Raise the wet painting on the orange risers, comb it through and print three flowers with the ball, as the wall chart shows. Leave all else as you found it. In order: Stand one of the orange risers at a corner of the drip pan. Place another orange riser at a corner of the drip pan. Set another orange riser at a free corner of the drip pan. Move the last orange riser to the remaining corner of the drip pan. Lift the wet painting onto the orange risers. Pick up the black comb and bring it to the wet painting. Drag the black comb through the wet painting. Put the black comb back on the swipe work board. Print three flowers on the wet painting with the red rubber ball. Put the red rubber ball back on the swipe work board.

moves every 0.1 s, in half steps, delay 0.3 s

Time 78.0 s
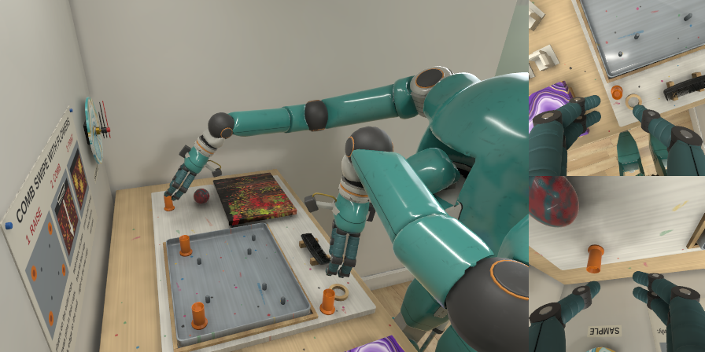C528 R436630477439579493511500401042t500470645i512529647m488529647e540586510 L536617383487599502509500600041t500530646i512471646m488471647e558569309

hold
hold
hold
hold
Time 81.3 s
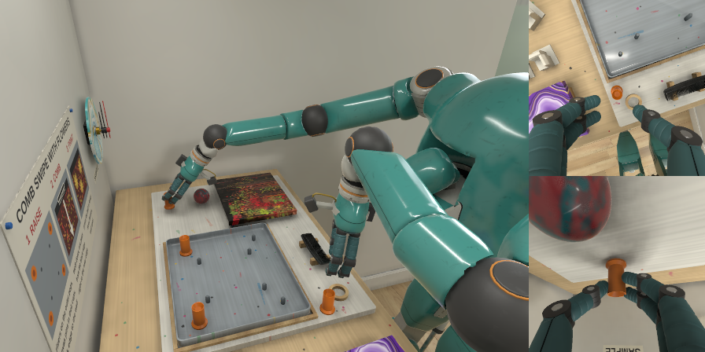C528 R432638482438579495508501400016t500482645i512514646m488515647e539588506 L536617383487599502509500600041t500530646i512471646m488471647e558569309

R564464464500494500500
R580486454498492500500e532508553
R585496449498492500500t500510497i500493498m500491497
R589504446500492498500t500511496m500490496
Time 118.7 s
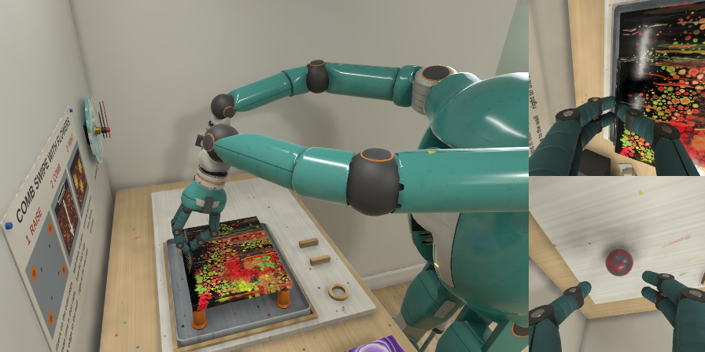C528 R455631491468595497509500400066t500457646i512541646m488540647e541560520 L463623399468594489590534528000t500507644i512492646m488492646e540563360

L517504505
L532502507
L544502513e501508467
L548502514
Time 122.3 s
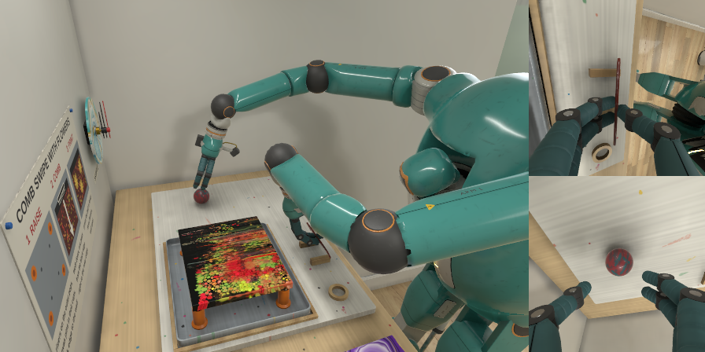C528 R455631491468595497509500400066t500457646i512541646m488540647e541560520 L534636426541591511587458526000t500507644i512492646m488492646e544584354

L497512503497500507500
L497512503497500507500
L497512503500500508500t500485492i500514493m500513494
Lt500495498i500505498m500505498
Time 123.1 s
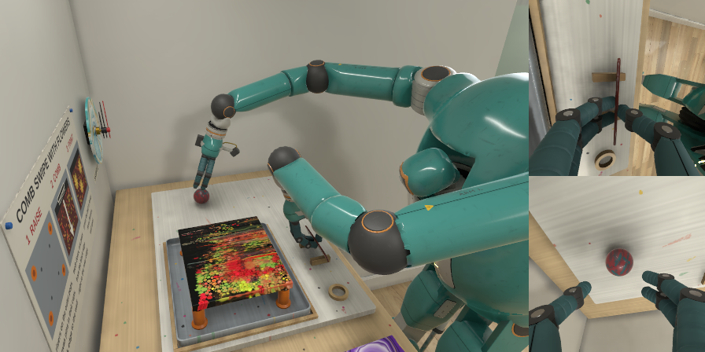C528 R455631491468595497509500400066t500457646i512541646m488540647e541560520 L533639427535593510589463526000t500508645i512492646m488492646e544584354

Lt500507500i500494500m500494500
hold
Lt500504500
Li500498500m500498500
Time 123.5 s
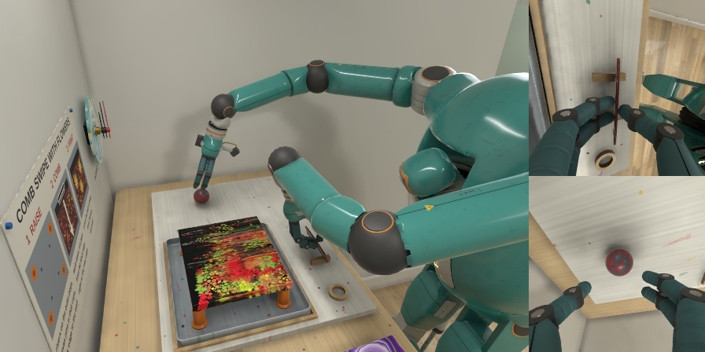C528 R455631491468595497509500400066t500457646i512541646m488540647e541560520 L533639427535593510589463526007t500512645i512488646m488488646e544584354

hold
hold
Lt500501500
hold
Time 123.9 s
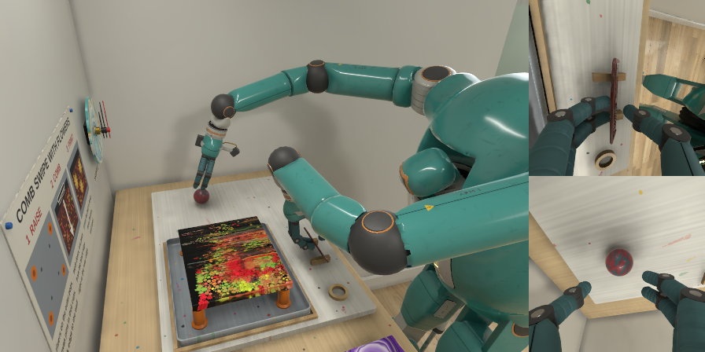C528 R455631491468595497509500400066t500457646i512541646m488540647e541560520 L533639427535593510589463526016t500517645i512484647m488484646e544584354

hold
hold
L500506500t500505500i500495500m500495500
L500514500
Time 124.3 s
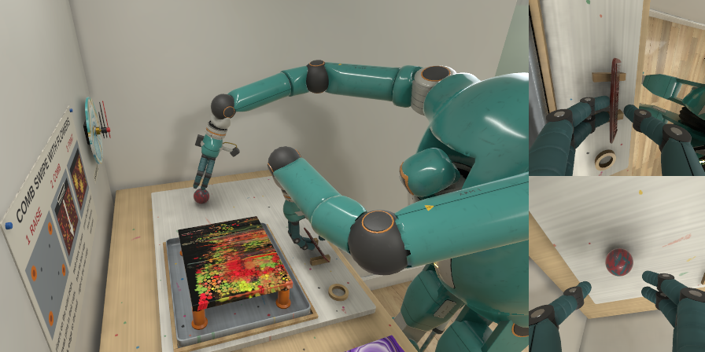C528 R455631491468595497509500400066t500457646i512541646m488540647e541560520 L533639427535593510589463526018t500518645i512483647m488483646e544584354

L500516500t500508500i500492500m500492500
L500514500t500504500i500496500m500496500
L500512500t500506500i500494500m500494500
L496510501
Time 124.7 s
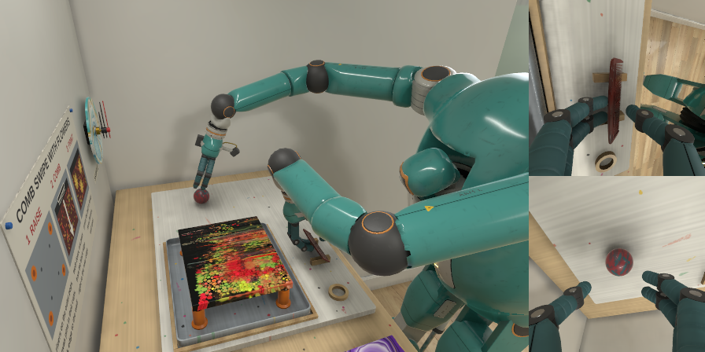C528 R455631491468595497509500400066t500457646i512541646m488540647e541560520 L533641427535593510589463526024t500522645i512480647m488480646e545585354

L491504498
L489498496
L491482496
L496464499
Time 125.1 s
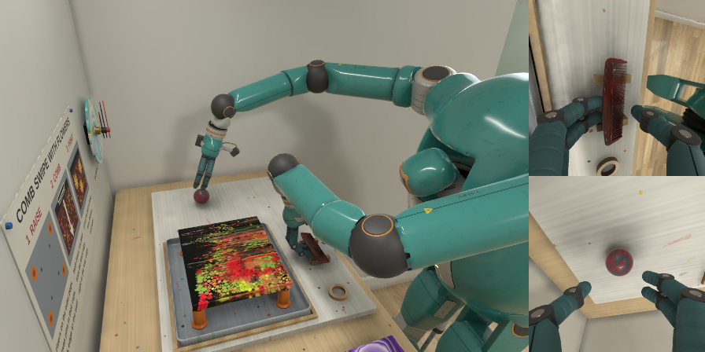C528 R455631491468595497509500400066t500457646i512541646m488540647e541560520 L532644427535593510589463526039t500529645i512473647m488473647e545586354

L500442500
L501428496498498500500
L499424478497494503500
L499432455497490505500
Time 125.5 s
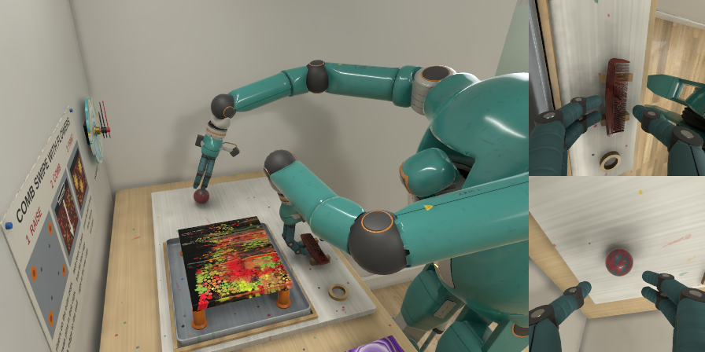C528 R455631491468595497509500400066t500457646i512541646m488540647e541560520 L531638426535593510589463526040t500529645i512472647m488472647e544582354

L497454429494484509500
L495474411492478512500
L496484403490476512500
L497488400491476514500e530492412
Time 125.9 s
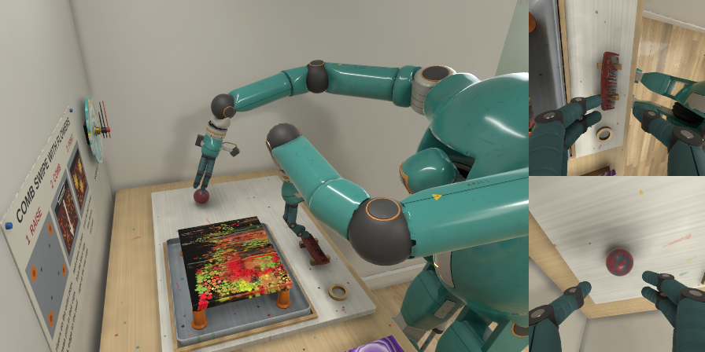C528 R455631491468595497509500400066t500457646i512541646m488540647e541560520 L530622419531594510589467532040t500529645i512472647m488472647e543574343

L498490402491476514500
L496490403491476514500
L496488403491478514500
L496490403490478512500
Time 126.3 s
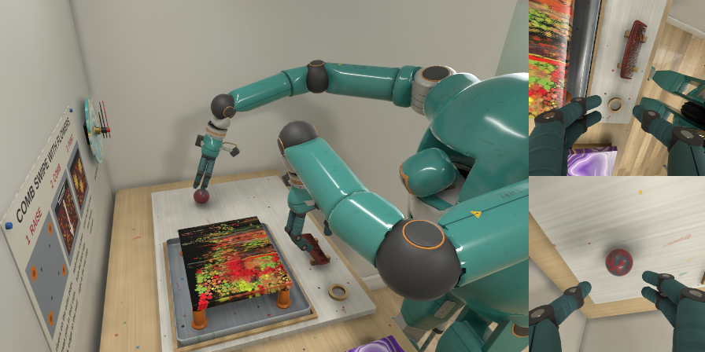C528 R455631491468595497509500400066t500457646i512541646m488540647e541560520 L529619398518598508584480550040t500529645i512472647m488472647e550572323

L495490407490478512500
L497492417492480512500
L497492439494484509500
L498496462495490505500
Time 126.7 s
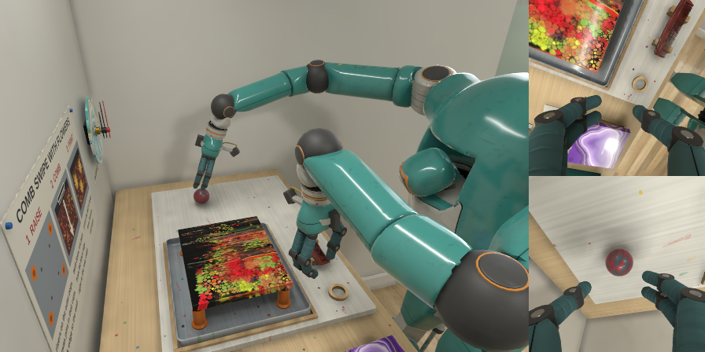C528 R455631491468595497509500400066t500457646i512541646m488540647e541560520 L528616376507600504575492566040t500529645i512472647m488472647e560567307

L498498482
hold
L500500500500500500500
hold
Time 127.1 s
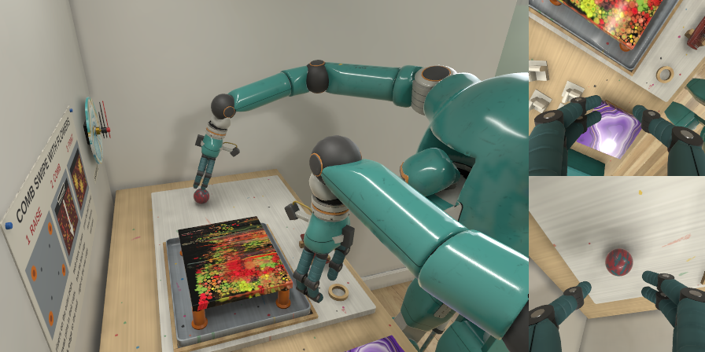C528 R455631491468595497509500400066t500457646i512541646m488540647e541560520 L527615364500600500568500573040t500529645i512472647m488472647e565565300

R500502500
R503516497
R505532495t500504500i500496500m500496500
R505540495i500497500m500497500e497512495
R504542499t500511498i500491499m500491499
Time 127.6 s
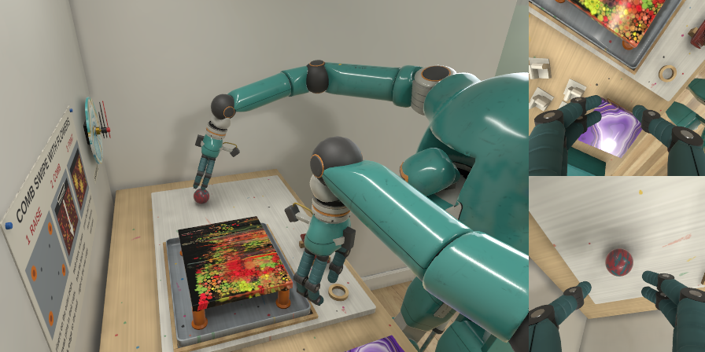C528 R455632491468595497509500400066t500457646i512541646m488540647e541561520 L527615363500600500568500573040t500529645i512472647m488472647e566565300

R502536500t500503500i500498500m500498500
R500530500t500510498i500492499m500492499
R500514500t500497501i500502501m500502501
hold
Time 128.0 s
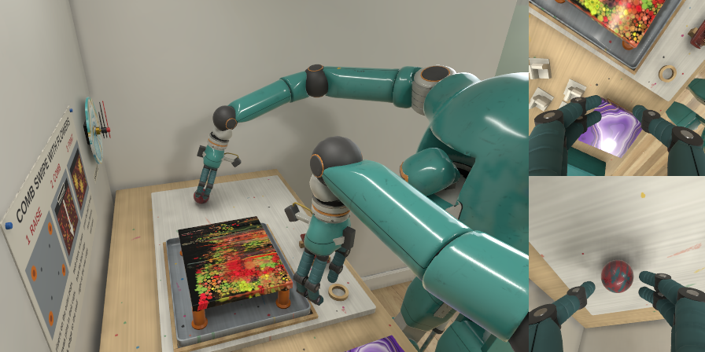C528 R456641490468595497509500400052t500465645i512535646m488534646e540564519 L527615364500600500568500573040t500529645i512472647m488472647e566565300

R500500500
Rt500505500i500495500m500495500
Rt500505500i500495500
Rt500505500i500495500
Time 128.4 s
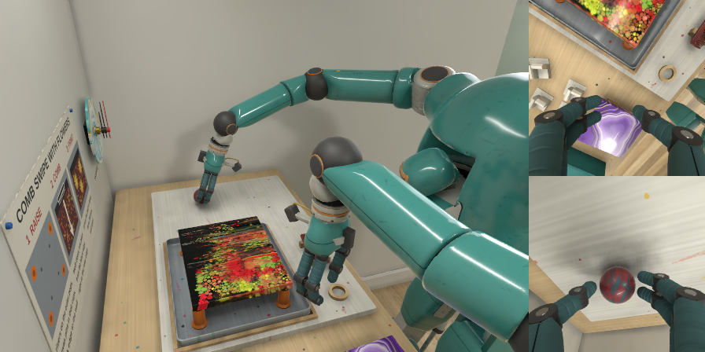C528 R456643490467595497509500400055t500463646i512536647m488535647e540565519 L527615364500600500568500573040t500529645i512472647m488472647e566565300

Rt500505500i500495500m500494500
Rt500505500i500494500m500494500
Rt500502500i500494500m500498500
Rt500500499i500494500m500500499
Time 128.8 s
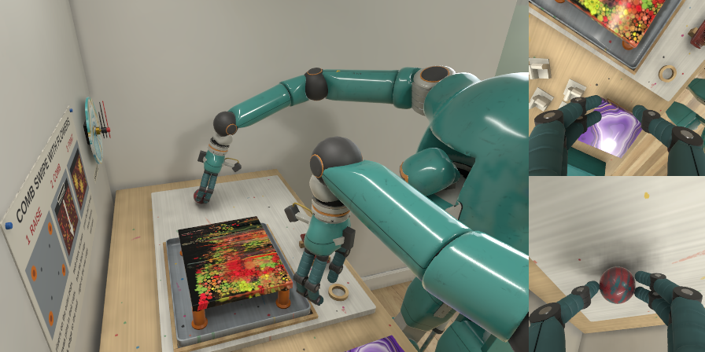C528 R456643490468595497509500400044t500469646i512530647m488529647e540565519 L527615364500600500568500573040t500529645i512472647m488472647e566565300

Rt500506499i500496499m500495499
Rt500516496i500491497m500488497
Rt500520494i500489496m500486496
Ri500488496
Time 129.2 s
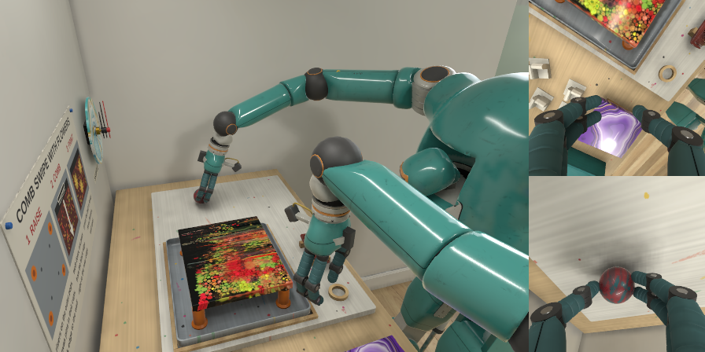C528 R456643490468595497509500400041t500469646i512526647m488528647e540565519 L527615364500600500568500573040t500529645i512472647m488472647e566565300

Ri500487496m500486496
hold
hold
R500482500
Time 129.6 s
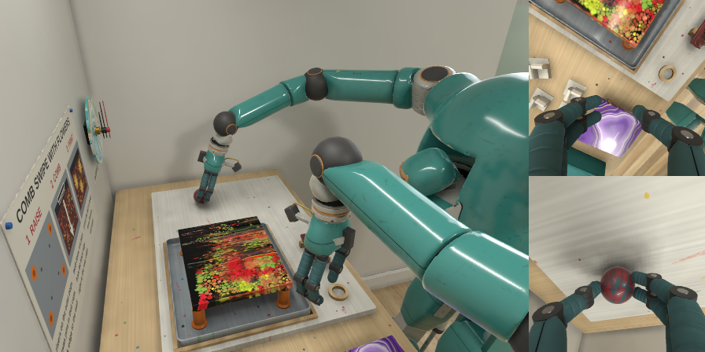C528 R456643490468595497509500400036t500473645i512526646m488527646e540565519 L527615364500600500568500573040t500529645i512472647m488472647e566565300

R500464500
R500442500
R502428498 L500500500
R502420491
R507424476500500498500
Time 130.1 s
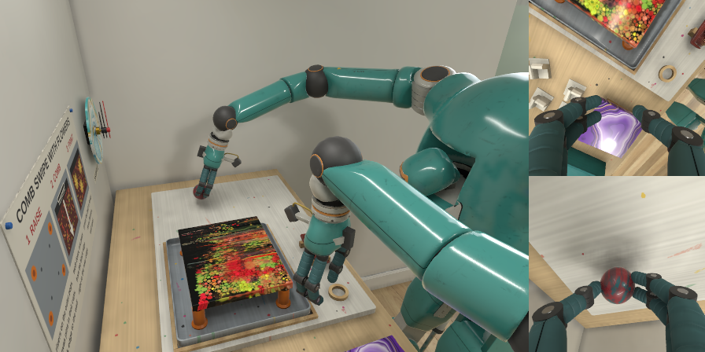C528 R456636490468595497509500400036t500473645i512526646m488527646e541562520 L527615364500600500568500573040t500529645i512472647m488472647e566565300

R514444450499500496500e493466487
R519468424499500496500e487474476
R522486411499500496500e483488469
R525496407497500495500e480496463
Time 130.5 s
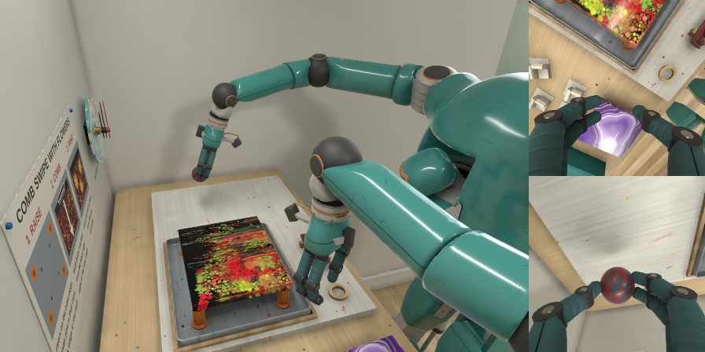C528 R457620484469595497509500400036t500473645i512526646m488527646e541554520 L527615364500600500568500573040t500529645i512472647m488472647e566565300

R525500405497498495500
R527506404499498494500
R525502405497500497500
R525500405497500497500
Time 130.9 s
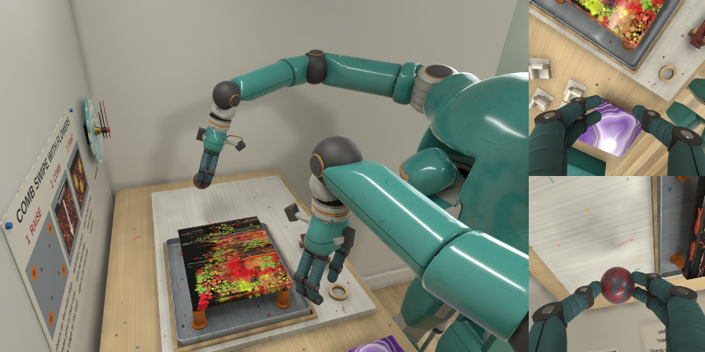C528 R462618464472596495509498400036t500473645i512526646m488527646e537552512 L527615364500600500568500573040t500529645i512472647m488472647e565565300

R525502405497498495500e480498443
R525502405497498495500
R522502411
R520500422499500496500
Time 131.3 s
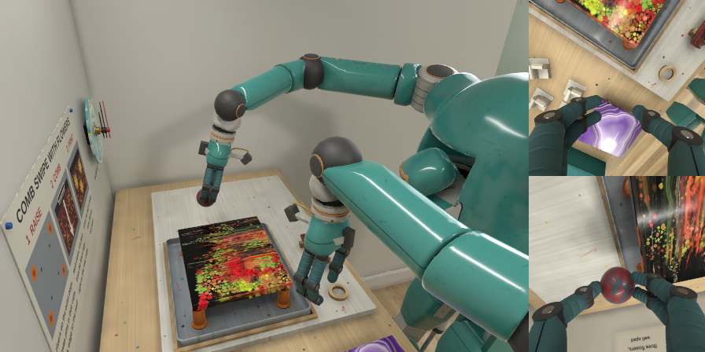C528 R468619442476597494510496401036t500473645i512526646m488527646e532553501 L527615364500600500568500573040t500529645i512472647m488472647e565565300

R516500441
R510500461498500498500
R505500483
hold
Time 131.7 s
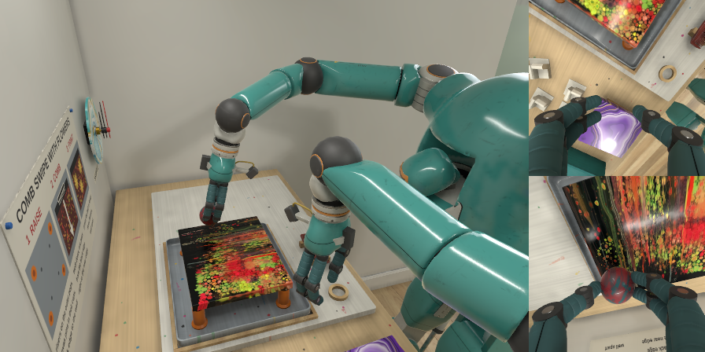C528 R472619425478597493510495401036t500473645i512526646m488527646e529553489 L527615363500600500568500573040t500529645i512472647m488472647e565565300

hold
R502512502
R504524501
R506528501
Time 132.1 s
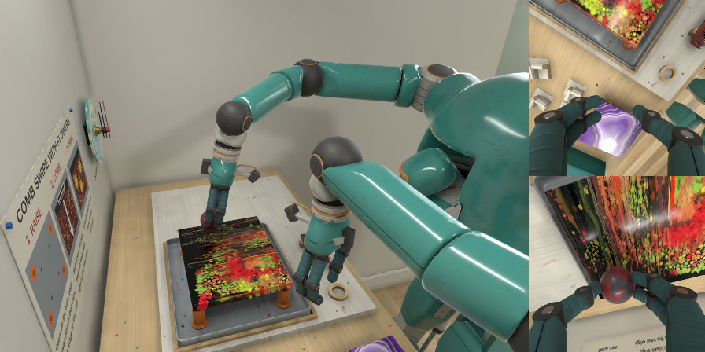C528 R473619423479597492510494401036t500473645i512526646m488527646e529554487 L527615364500600500568500573040t500529645i512472647m488472647e565565300

R504524501
R502518502
R500512502
R500508500t500517495i500486496m500485496
